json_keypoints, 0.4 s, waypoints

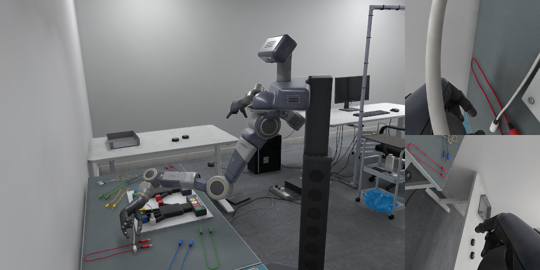R 352 -446 1092, 20 -61 -76, 95 31 0, 72, tips 15 -12 123, 15 106 124, 6 43 74, -10 40 66, -21 39 60. L 532 488 814, -46 57 -68, -77 -63 0, 12, tips 15 -28 125, 15 -66 126, 6 -44 74, -10 -40 66, -21 -39 59. Base. Camera -86 1321 1451, 34 -90 -25, -94 -35 -4
{"right": {"points": [327.6, -372.0, 1184.0, 308.1, -459.9, 1092.3, 395.3, -431.2, 1092.2], "thumb": [15.1, -12.3, 123.0], "index": [15.5, 105.5, 123.8], "middle": [5.9, 43.4, 74.0], "ring": [-10.1, 40.2, 66.4], "little": [-21.4, 39.1, 60.0]}, "left": {"points": [588.0, 420.3, 896.0, 520.2, 478.1, 814.1, 544.7, 498.1, 814.1], "thumb": [15.0, -28.2, 124.6], "index": [15.0, -66.1, 125.9], "middle": [6.3, -43.6, 74.0], "ring": [-9.8, -40.1, 65.9], "little": [-21.5, -39.2, 59.4]}, "base": [0.0, 0.0, 0.000]}

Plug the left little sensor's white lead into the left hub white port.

{"right": {"points": [327.6, -372.3, 1183.9, 308.5, -459.9, 1092.2, 394.9, -431.5, 1092.1], "thumb": [14.9, -12.0, 123.1], "index": [15.7, 105.6, 124.2], "middle": [5.9, 43.4, 73.9], "ring": [-10.2, 39.5, 66.9], "little": [-21.1, 38.3, 60.4]}, "left": {"points": [585.8, 421.7, 886.2, 518.6, 479.9, 804.1, 543.0, 499.8, 804.2], "thumb": [15.2, -29.2, 124.7], "index": [15.3, -66.3, 125.2], "middle": [6.3, -43.3, 74.1], "ring": [-9.8, -40.0, 65.4], "little": [-20.9, -39.5, 58.6]}, "base": [0.0, 0.5, -0.001]}
